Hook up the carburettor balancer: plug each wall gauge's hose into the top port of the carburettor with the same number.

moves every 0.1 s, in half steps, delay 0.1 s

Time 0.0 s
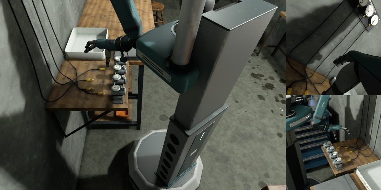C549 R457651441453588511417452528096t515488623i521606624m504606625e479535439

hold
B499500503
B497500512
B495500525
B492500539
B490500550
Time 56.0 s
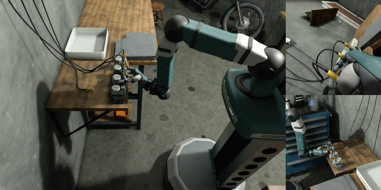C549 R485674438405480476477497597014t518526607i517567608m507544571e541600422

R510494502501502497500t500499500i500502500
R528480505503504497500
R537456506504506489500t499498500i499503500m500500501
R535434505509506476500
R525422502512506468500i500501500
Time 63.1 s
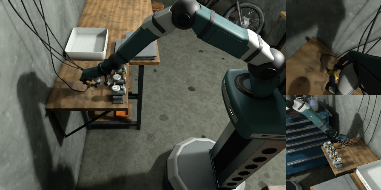C549 R446682428478598504406478526001t518535605i519557607m507545562e545573407

R532414484479520522500t502514493i502485491
R535426485480520524500t502517491i504483489m500500501
R538438486478518525500t502519489i504481487
R538448488478518525500t503521487i504480485
R541458489477518523500t503522487i505479485
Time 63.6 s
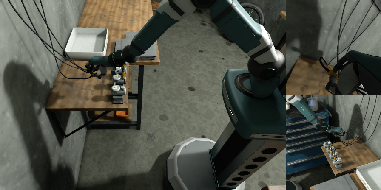C549 R454664424459591493417467545001t518535605i519557607m507546562e553559405

R544464490477516523500
R546470491476516526500
R546476491476516526500
R547484493475514524500
R547488493475514524500
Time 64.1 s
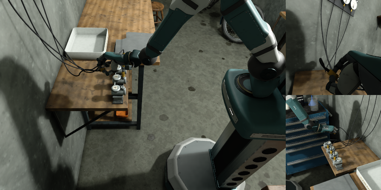C549 R466655421437575481435462566001t518535605i519557608m507546563e561551404

R547490493476512526500
R545494494476512526500
R543498494474510526500
R541500495474510526500
R537506495474508526500
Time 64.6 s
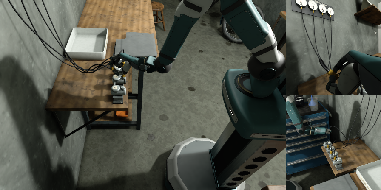C549 R478652420419553474452466581001t518535605i519557608m507546563e560553405

R534510494475506528500
R530516494474506526500
R524522496474504526500t503519489i504481487
R519530498474502526500
R513538499473502529500t503515492i504484490m500500499
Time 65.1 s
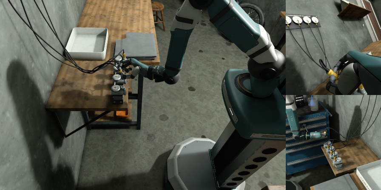C549 R485656418408525468463476590001t518535605i519557608m507546563e550565408

R504544500473500529500t502511495i502488493m500500498
R502548499474498526500t502509496i502490494m500500499
R502544499477498523500
R501536502482498519500
R501526502487498514500
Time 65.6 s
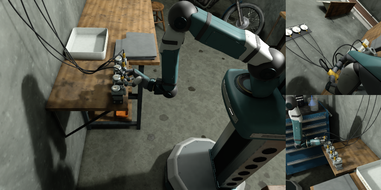C549 R485666418406497465466488593002t519535606i518557608m507546561e541586411

R501518502491498510500
hold
R501502502
R501500502500500500500
hold
R500502500
R500508500496500500500
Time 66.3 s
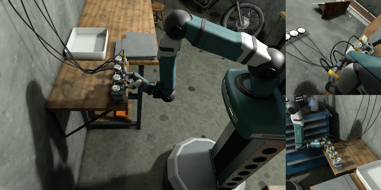C549 R486668418407491465466490593002t519534606i518557608m507546561e539590411

R498514501490498502500
R498516501490498502500
R498516501494500501500
R498514501496500500500
R500514500
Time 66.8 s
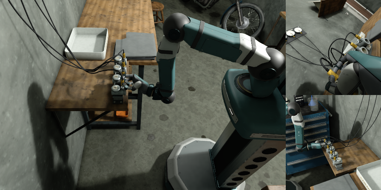C549 R485672418407488465465496594002t519534606i518557608m507546561e538594411

R502510499
R502510499500500500500t501511495i503488493m500499501
Rt501514493i503486491
Rt501516492i504484490
R499506498t501518490i504482487
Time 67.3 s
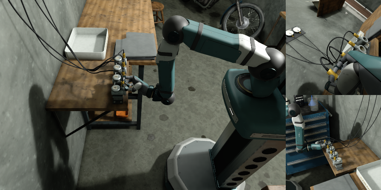C549 R485673418407487464465496593001t520535606i518557608m507545562e538596411

Rt501520489i505480486
Rt501521487i505479484
hold
R501510497
R501516497
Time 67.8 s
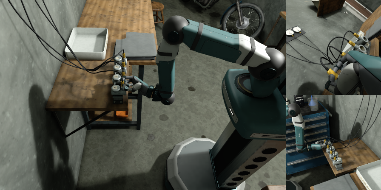C549 R485673418407487464465496593000t520536605i519557608m507545562e538596411

R501520497
R501526497499500498500
R501528497
R503530497
hold
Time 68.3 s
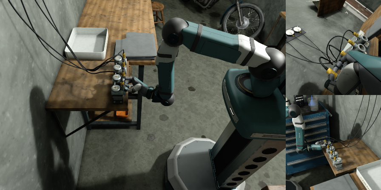C549 R485676418408487464464496593000t522537605i519558608m507545562e537598411

R502522499
hold
hold
R500512500
R501502502
R501498502
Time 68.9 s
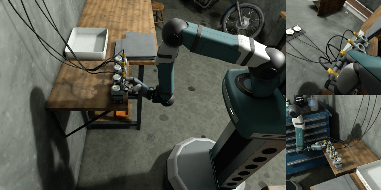C549 R485675417408488464464496593000t521537605i519558608m507545562e538597411

R499496503
R500496504
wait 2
Rt501516491i504483489
R501500502t500506497i501493497
Rt500499500i500501500
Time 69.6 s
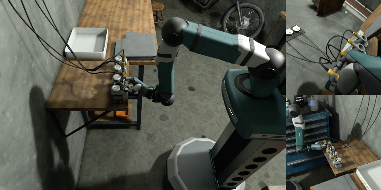C549 R485675418407488464464496593000t520536605i518557608m507545562e538597411

Rt500497500i500503500
Rt500496500i499505499
Rt499491500i499509499m500499505
Rt498491501m500499506
Rt498496501i500504500m500500506
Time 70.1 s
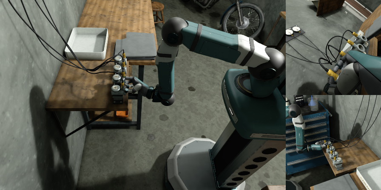C549 R485675418407488464465496593014t519527606i517566608m507544566e538597411

Rt499500501m500500506
Rt499502500i500499500m499500506
R510494502
R527484508500504500500
R548466510498506496500t499496500i499505500m500500501
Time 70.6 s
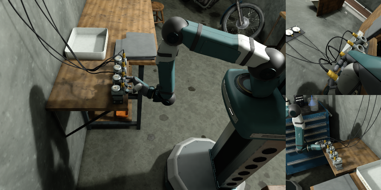C549 R488673419407488465466497594013t517527606i517567608m506544574e538595412

R565446509496506491500
R568436506496506486500t499492501i499507500
R560442502496506486500t500494500
R546454500495504489500t499494500i499505500
R533464501497502493500t500497500
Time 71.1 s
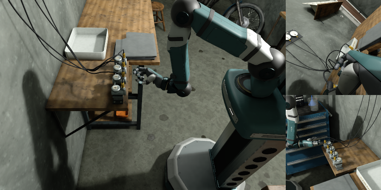C549 R503660420405497470470503595026t516518607i516575608m506544574e545577414

R520478500498502496500i500502500
R509490500
hold
hold
hold
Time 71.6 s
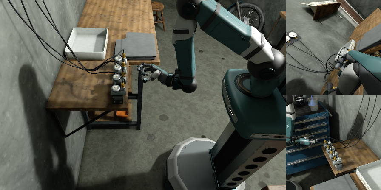C549 R506657421404498471471504596028t516517607i516577608m506544574e547573414

hold
hold
hold
hold
hold
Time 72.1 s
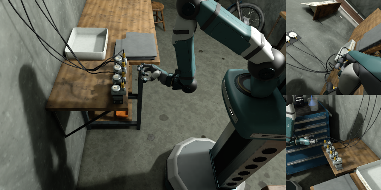C549 R506657421404498471471504596028t516517607i516577608m506544574e547573414

done
